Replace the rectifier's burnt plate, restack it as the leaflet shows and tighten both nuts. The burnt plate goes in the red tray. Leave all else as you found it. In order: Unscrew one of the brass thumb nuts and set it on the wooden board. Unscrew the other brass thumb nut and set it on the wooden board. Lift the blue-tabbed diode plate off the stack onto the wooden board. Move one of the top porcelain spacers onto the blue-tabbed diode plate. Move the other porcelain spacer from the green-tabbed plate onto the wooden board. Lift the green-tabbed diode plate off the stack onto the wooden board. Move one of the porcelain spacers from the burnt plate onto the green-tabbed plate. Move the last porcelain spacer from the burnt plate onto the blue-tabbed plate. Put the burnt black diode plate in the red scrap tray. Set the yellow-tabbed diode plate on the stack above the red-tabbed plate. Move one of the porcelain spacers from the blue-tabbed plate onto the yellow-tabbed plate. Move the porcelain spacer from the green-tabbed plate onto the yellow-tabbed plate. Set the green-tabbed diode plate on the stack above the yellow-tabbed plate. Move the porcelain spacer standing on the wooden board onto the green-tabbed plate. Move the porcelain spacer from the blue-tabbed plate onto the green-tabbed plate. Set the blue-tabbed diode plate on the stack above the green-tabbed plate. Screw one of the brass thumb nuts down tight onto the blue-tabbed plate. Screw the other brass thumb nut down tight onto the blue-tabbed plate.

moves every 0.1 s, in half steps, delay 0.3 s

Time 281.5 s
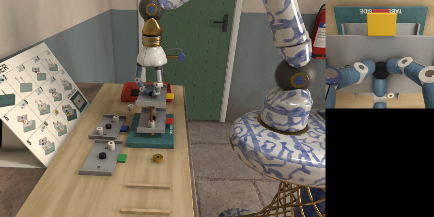C527 R492581440501600500447500415016t500485646i515509646m487508646e567486441

R500510500
R502510501
R500508500
R500504500
hold
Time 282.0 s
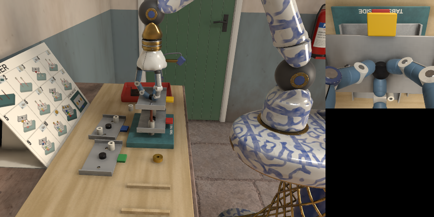C527 R492584440501600500447500415016t500485646i515509646m487508646e566487441

hold
R500500500
R500508500
R500520500
R500536500
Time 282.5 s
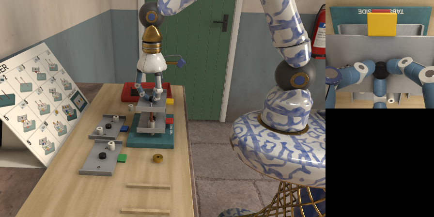C527 R492586440501600500447500415016t500485646i515509646m487508646e565487441

R500548500
R500540500
R502526501
R503516499
R500508500
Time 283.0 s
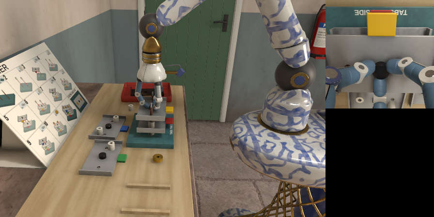C527 R492595440501600500447500415016t500485646i515509646m487508646e561489442

R500502500
hold
Rt501513493i482489490m517492491
hold
R500500500t501510496i486492493m513494494
Rt500503499i495497498m504498498
R500498500t500499500i501500500m499500500
Rt500499500i501501500
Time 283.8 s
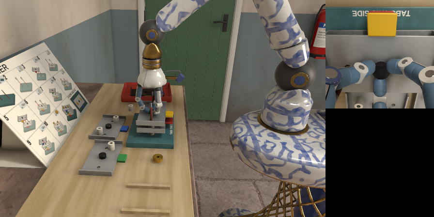C527 R492598440501600500447500415017t500485646i516510646m487508646e560490442

R500496500t500498500i501501500m499500500
R500482500t500498499i501501499m498501499
R500464500t500494499i505502499m495503499
R500442500t500491500i507504500m492505500
R499426502i505503501
R491426503500506500500i502501501
R480438508500510500500i501500500
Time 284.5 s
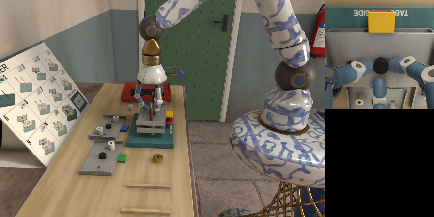C527 R493592440501600500447500415027t500479646i520512646m482510646e564488441

R457474517500514500500
R440512524500514500500
R428544528500516500500
R427564530500518500500
R427576530500520500500
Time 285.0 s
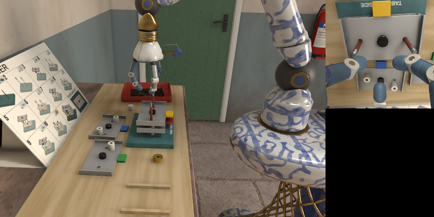C527 R486578442500600500440500420038t500473646i523514646m477514646e561490442

R428582528501520503500
R436580527501518503500
R445572523501516503500
R460556516501512503500
R474536509501508503500
